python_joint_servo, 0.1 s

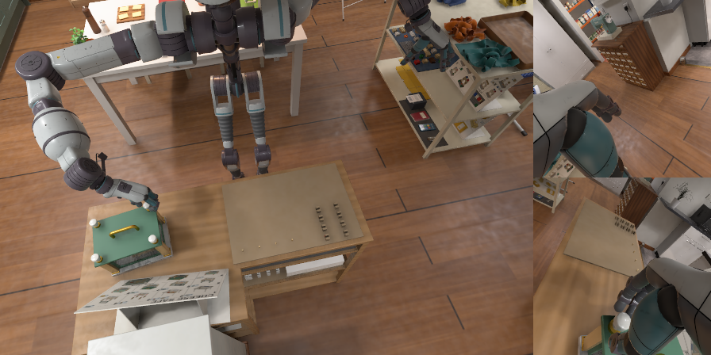R joints 117 77 -107 105 119 -54 -59, 609 -380 186, 2 -1 -100, 27 96 0, 33, tips 21 31 153, 34 84 154, 9 85 154. L joints 88 136 -63 128 74 -72 69, 267 739 410, 0 1 -100, -38 -92 -1, 119, tips 22 14 152, 30 -130 154, 6 -130 154. Torso joints 490. Base. Camera 1173 57 1210, -52 3 -86, 12 99 -4
right.servo_j([2.047, 1.342, -1.873, 1.840, 2.080, -0.950, -1.033])
right.gripper.move(0.033)
right.move_thumb(0.021, 0.031, 0.153)
right.move_index(0.034, 0.084, 0.154)
right.move_middle(0.009, 0.085, 0.154)
left.servo_j([1.539, 2.375, -1.107, 2.230, 1.294, -1.256, 1.208])
left.gripper.move(0.119)
left.move_thumb(0.022, 0.014, 0.152)
left.move_index(0.030, -0.130, 0.154)
left.move_middle(0.006, -0.130, 0.154)
torso.move(0.490)
base.move(0.000, 0.000, 0.000)

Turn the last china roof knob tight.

right.servo_j([2.037, 1.237, -1.859, 1.712, 2.219, -1.210, -1.446])
right.gripper.move(0.034)
right.move_thumb(0.022, 0.031, 0.153)
right.move_middle(0.010, 0.086, 0.154)
left.servo_j([1.541, 2.376, -1.105, 2.229, 1.297, -1.256, 1.206])
torso.move(0.489)
base.move(0.000, 0.000, -0.001)
